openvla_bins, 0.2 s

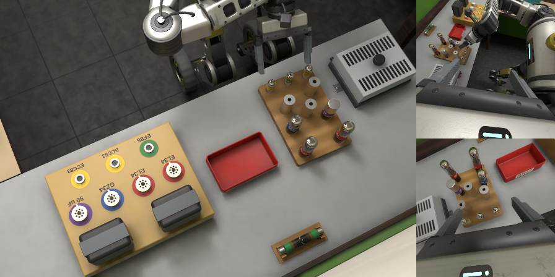R 188 -185 1189, 14 86 49, -97 23 -13, 110. L 366 -499 1086, -70 60 38, -50 -80 35, 110. Base. Camera 1989, 4 -33 -94

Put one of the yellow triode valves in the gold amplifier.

128 128 128 128 128 128 255 128 128 128 128 128 128 255 128 128 128
